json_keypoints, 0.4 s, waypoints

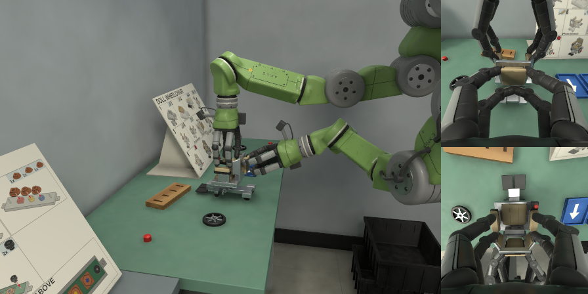R 563 -103 915, 0 0 -100, 5 -100 0, 61, tips 19 -39 147, 18 38 147, -18 38 147, -18 -38 147. L 494 -108 901, 92 5 -39, 5 -100 0, 38, tips 18 25 146, 18 -29 146, -18 -5 140, -18 5 140. Base. Camera 254 813 1245, 32 -90 -29, -94 -34 -1
{"right": {"points": [563.0, -102.6, 1034.6, 561.0, -62.2, 914.6, 564.9, -142.8, 914.6], "thumb": [18.5, -38.6, 146.8], "index": [18.4, 38.1, 146.9], "middle": [-18.4, 38.3, 146.7], "ring": [-18.4, -38.3, 146.9]}, "left": {"points": [383.5, -113.3, 947.9, 495.0, -136.6, 900.5, 492.1, -78.7, 900.7], "thumb": [18.2, 25.1, 145.8], "index": [18.4, -28.9, 146.0], "middle": [-18.4, -4.8, 140.3], "ring": [-18.4, 5.4, 140.3]}, "base": [0.0, 0.0, 0.000]}

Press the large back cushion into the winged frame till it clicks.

{"right": {"points": [563.1, -102.7, 1034.5, 561.0, -62.1, 914.6, 565.0, -143.2, 914.5], "thumb": [18.5, -38.7, 146.8], "index": [18.4, 39.0, 146.8], "middle": [-18.4, 38.8, 146.7], "ring": [-18.4, -38.6, 147.0]}, "left": {"points": [382.0, -114.0, 941.0, 495.3, -129.7, 898.8, 493.1, -86.3, 899.1], "thumb": [18.3, -3.6, 133.9], "index": [18.4, 13.0, 126.8], "middle": [-18.4, 14.2, 129.3], "ring": [-18.4, -13.8, 129.3]}, "base": [-0.1, 0.1, 0.000]}
